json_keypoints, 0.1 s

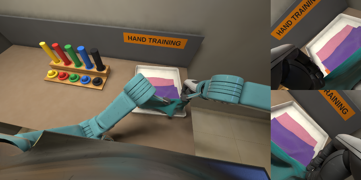R 386 -181 977, -9 -1 -100, 99 5 -9, 0, tips 15 32 124, 21 45 124, 4 45 124. L 370 11 978, -3 0 -100, -100 -5 3, 0, tips 15 -38 123, 20 -53 125, 4 -54 124. Base. Head 9 57. Camera 117 10 1412, 53 8 -84, 15 -99 0
{"right": {"points": [396.5, -179.7, 1096.3, 376.3, -181.2, 977.6, 396.2, -180.1, 975.9], "thumb": [15.0, 32.1, 124.0], "index": [21.5, 45.2, 123.9], "middle": [4.3, 45.5, 124.1]}, "left": {"points": [373.2, 11.6, 1097.8, 359.8, 10.6, 978.2, 379.8, 11.7, 977.6], "thumb": [15.5, -38.3, 123.3], "index": [20.5, -52.9, 124.9], "middle": [4.3, -53.7, 124.4]}, "base": [0.0, 0.0, 0.000], "head": [0.149, 1.001]}

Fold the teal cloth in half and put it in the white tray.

{"right": {"points": [397.4, -179.6, 1094.8, 376.7, -181.2, 976.2, 396.6, -180.1, 974.4], "thumb": [15.9, 40.5, 121.4], "index": [20.0, 41.8, 122.8], "middle": [4.5, 44.2, 123.2]}, "left": {"points": [374.1, 11.8, 1096.3, 360.2, 10.7, 976.7, 380.1, 11.7, 976.1], "thumb": [15.8, -44.6, 121.3], "index": [20.5, -48.1, 123.0], "middle": [4.4, -52.9, 123.9]}, "base": [0.1, 0.2, 0.000], "head": [0.147, 1.001]}
